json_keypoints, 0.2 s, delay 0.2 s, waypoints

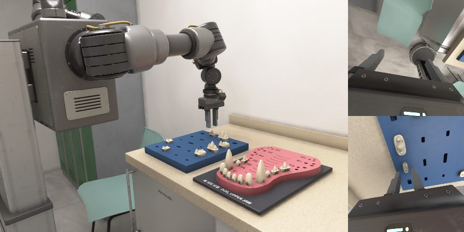R 627 -75 85, 0 0 -100, -100 6 0, 29. L 414 457 268, 0 0 -100, 0 -100 0, 110. Base. Camera -233 -853 400, 62 75 -23, 76 -65 -5
{"right": {"points": [626.9, -74.9, 204.5, 651.5, -76.3, 84.6, 602.6, -73.2, 84.5]}, "left": {"points": [413.6, 456.6, 388.2, 413.5, 391.7, 268.2, 413.7, 521.7, 268.3]}, "base": [0.0, 0.0, 0.000]}

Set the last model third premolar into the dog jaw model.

{"right": {"points": [627.4, -75.8, 190.3, 652.1, -77.1, 70.3, 603.2, -74.2, 70.2]}, "left": {"points": [413.5, 457.0, 388.0, 413.4, 392.1, 268.0, 413.6, 522.1, 268.0]}, "base": [0.0, 0.0, 0.001]}
